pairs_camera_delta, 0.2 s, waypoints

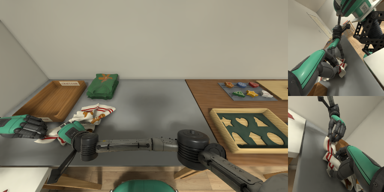R -339 193 449, -41 47 78, -76 -65 -1, 47, tips 14 17 124, 21 79 125, 4 79 125, -13 80 121, -28 82 109. L -443 173 407, 43 62 66, -90 36 25, 0, tips 16 -46 121, 20 -57 125, 4 -56 124, -13 -52 122, -28 -54 109. Base. Head 0 36. Camera 481, 0 -71 -70

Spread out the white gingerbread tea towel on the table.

R: position x=+1 y=+2 z=+4 rotation rx=+0.1 ry=+0.1 rz=+0.1 grip=+7 thumb thumb_x=+2 thumb_y=-7 thumb_z=+0 index index_x=+0 index_y=-1 index_z=+0 middle middle_x=+0 middle_y=-1 middle_z=+0 ring ring_x=+0 ring_y=+0 ring_z=+0 little little_x=+0 little_y=+0 little_z=+0 | L: position x=+0 y=+0 z=+0 rotation rx=-0.2 ry=+0.5 rz=-0.1 grip=+1 thumb thumb_x=+2 thumb_y=-15 thumb_z=-7 index index_x=+0 index_y=+13 index_z=-5 middle middle_x=+0 middle_y=+4 middle_z=-2 ring ring_x=+0 ring_y=+0 ring_z=+0 little little_x=+0 little_y=+0 little_z=+0 | base forward=+1 left=+0 turn_left=+0.0
